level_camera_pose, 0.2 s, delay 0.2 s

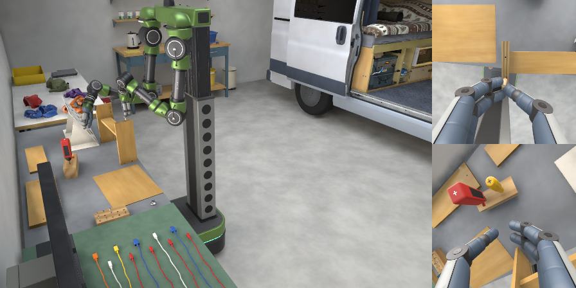R -780 784 1903, -20 96 -20, 2 21 98, 17, tips 0 -18 145, 12 17 147, -12 17 146. L -541 728 1935, 1 100 -3, -48 3 87, 0, tips 0 7 145, 12 -10 146, -12 -4 145. Base. Camera 1045, 0 43 90, 100 1 0
R305696726480596480502521598017t500500500i500500500m500500500 L365682734501600497452503587000t500500500i500500500m500500500 B500500500

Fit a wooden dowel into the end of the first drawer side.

R305696726480596480502521598018t500499501m500499500 L365684734502599487452512587000t500494497i500510496m500502499
